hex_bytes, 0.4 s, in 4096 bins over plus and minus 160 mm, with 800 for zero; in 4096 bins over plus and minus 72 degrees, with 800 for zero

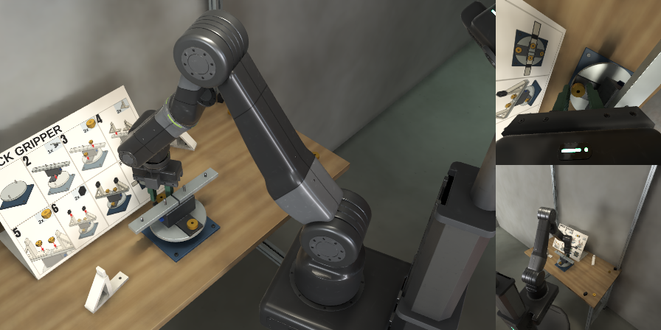R -213 1056 934, 0 100 0, 97 0 -23, 31. Base. Camera 1131, 0 71 70, 100 0 0

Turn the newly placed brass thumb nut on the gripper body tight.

8048057FF7FC7FC362FF0800800800
